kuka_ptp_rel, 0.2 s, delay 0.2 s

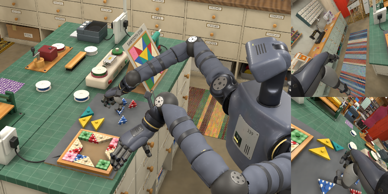R joints 49 99 -69 103 54 -52 71, 421 -622 921, 0 -1 -100, 67 -74 1, 12, tips 17 28 106, 17 66 108, 6 43 74, -10 40 66, -22 39 60. L joints 106 17 -78 97 70 -98 76, 536 -7 1171, 0 0 -100, -100 0 0, 96, tips 15 12 123, 21 -106 124, 4 -106 125, -13 -107 122, -28 -104 102. Torso joints 693. Camera 851 926 2064, -30 -78 -56, -94 35 1

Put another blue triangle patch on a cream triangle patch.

R: PTP_REL {A1 -0.61, A2 1.05, A3 -1.75, A4 -0.88, A5 0.27, A6 2.86, A7 -0.09}
R: GRIP(11.5)
L: PTP_REL {A1 0.00, A2 0.05, A3 0.02, A4 0.01, A5 0.01, A6 0.01, A7 -0.03}
